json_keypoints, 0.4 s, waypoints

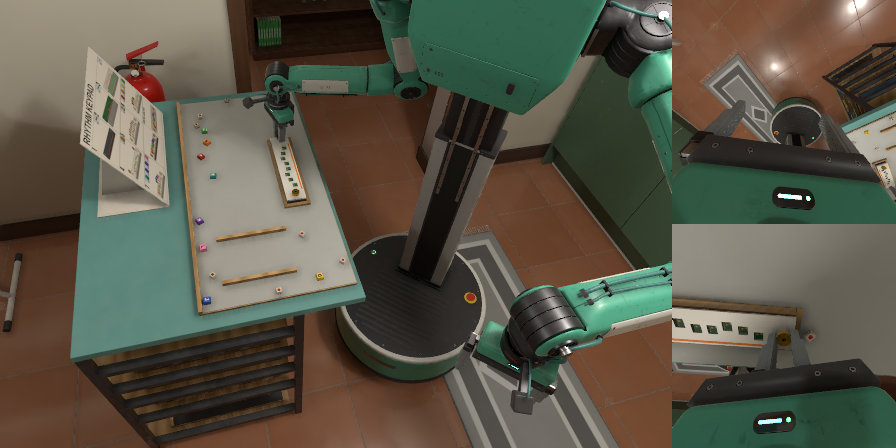R 77 -546 53, 0 0 -100, -51 -86 0, 20. L 629 246 303, 0 0 -100, 0 -100 0, 110. Base. Camera 1039 115 1063, -57 -26 -78, -48 87 6
{"right": {"points": [76.2, -545.6, 172.8, 86.8, -528.5, 52.8, 66.2, -563.0, 52.8]}, "left": {"points": [629.7, 245.1, 423.1, 629.3, 180.7, 302.7, 629.5, 310.7, 303.4]}, "base": [0.0, 0.0, 0.000]}

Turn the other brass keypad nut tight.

{"right": {"points": [76.1, -545.3, 172.8, 76.5, -518.5, 52.7, 76.6, -573.1, 52.9]}, "left": {"points": [629.8, 245.0, 423.2, 629.5, 180.4, 303.0, 629.7, 310.4, 303.4]}, "base": [0.0, -0.1, -0.001]}
